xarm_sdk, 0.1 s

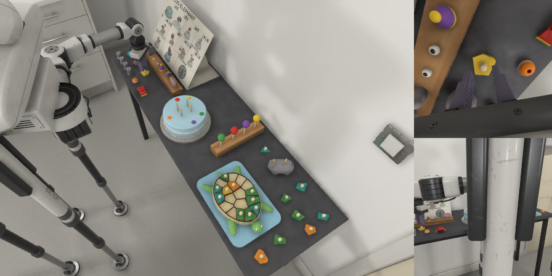R 430 558 828, 1 -1 -100, -45 -89 0, 29. Base. Camera 567 -597 1828, 9 56 -83, 99 -16 0
arm.set_servo_cartesian([430.2, 557.8, 827.8, 179.9, -0.5, -26.7])
arm.set_gripper_position(223)
base.move(0.0, 0.0, 0.0)

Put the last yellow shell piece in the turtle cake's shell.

arm.set_servo_cartesian([430.1, 556.8, 818.8, 180.0, -0.5, -26.7])
